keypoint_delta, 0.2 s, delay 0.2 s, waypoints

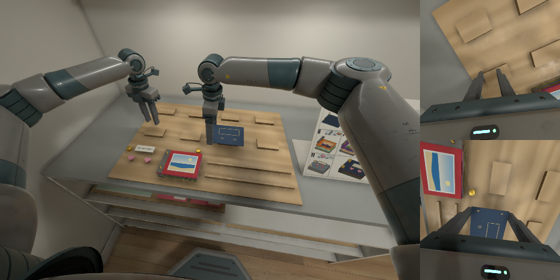R 9 455 470, 1 100 1, 15 -1 99, 109. L -267 466 557, 0 100 0, 90 0 -43, 39. Base. Head 9 47. Camera 528, 0 73 68, 100 0 0

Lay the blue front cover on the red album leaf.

R358494395501500509499501491 L500500500 B500500500 E498500
